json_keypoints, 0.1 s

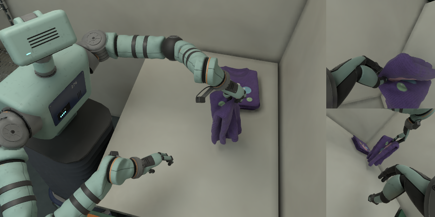R 498 -47 150, 21 27 -94, 58 74 34, 49, tips 13 9 105, 18 70 105, 3 70 105. L 638 225 295, -6 42 -90, -99 -16 -1, 1, tips 14 -35 103, 19 -49 105, 3 -48 104. Base. Camera 695 -429 1018, -27 55 -79, 90 44 0
{"right": {"points": [472.5, -79.6, 262.9, 477.8, -72.2, 138.4, 517.6, -21.3, 162.2], "thumb": [12.9, 8.7, 104.9], "index": [18.0, 70.2, 105.4], "middle": [3.4, 70.2, 105.1]}, "left": {"points": [645.1, 174.3, 403.2, 627.4, 223.2, 294.5, 648.4, 226.7, 294.8], "thumb": [13.8, -34.5, 103.2], "index": [18.6, -48.5, 105.0], "middle": [3.3, -48.4, 103.6]}, "base": [0.0, 0.0, 0.000]}

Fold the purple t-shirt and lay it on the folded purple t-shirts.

{"right": {"points": [472.4, -79.5, 263.0, 477.6, -72.2, 138.5, 517.5, -21.2, 162.3], "thumb": [13.2, 9.2, 104.9], "index": [18.0, 69.6, 105.4], "middle": [3.4, 70.6, 105.2]}, "left": {"points": [646.4, 174.8, 416.8, 628.6, 223.4, 308.1, 648.4, 226.7, 308.2], "thumb": [14.2, -45.2, 98.5], "index": [17.4, -38.2, 101.0], "middle": [3.4, -46.3, 102.6]}}
